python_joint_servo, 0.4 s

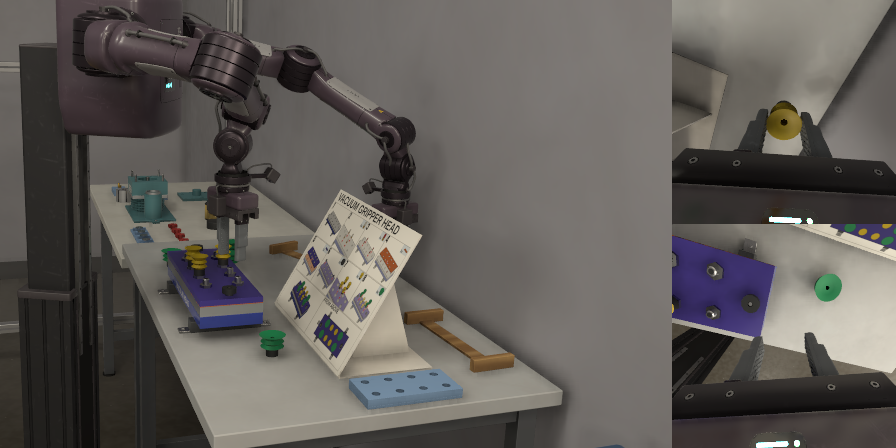R joints 87 36 -113 131 -73 -18 137, 286 -118 193, 0 0 -100, 71 -70 0, 47. L joints 80 26 -115 51 -61 10 -107, 595 263 105, 1 0 -100, 73 68 1, 36. Torso joints 930. Base. Camera 604 -1702 640, -7 97 -23, 100 8 4
right.servo_j([1.526, 0.637, -1.969, 2.293, -1.266, -0.308, 2.397])
right.gripper.move(0.047)
left.servo_j([1.390, 0.446, -2.001, 0.886, -1.058, 0.173, -1.864])
left.gripper.move(0.036)
torso.move(0.930)
base.move(0.000, 0.000, 0.000)

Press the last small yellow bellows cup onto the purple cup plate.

right.servo_j([1.527, 0.637, -1.969, 2.292, -1.267, -0.308, 2.396])
left.servo_j([1.423, 0.479, -1.989, 0.926, -1.090, 0.169, -1.847])
left.gripper.move(0.025)
